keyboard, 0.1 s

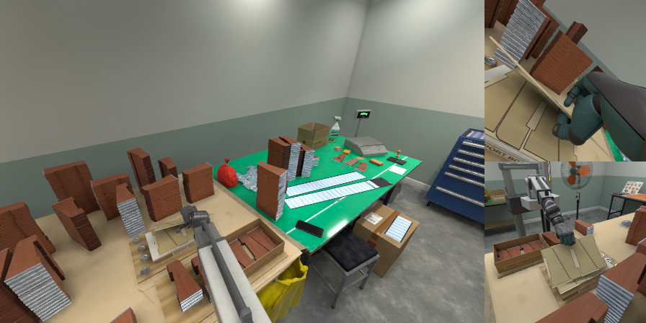R -294 753 735, -19 94 28, -53 -34 78, 2, tips 18 29 104, 20 54 102, 6 36 86, -8 31 78, -18 32 70. Base. Camera 904, 0 48 88, 100 0 0

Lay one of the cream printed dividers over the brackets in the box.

> a7 r11 w11 x2 little 1 0 -1
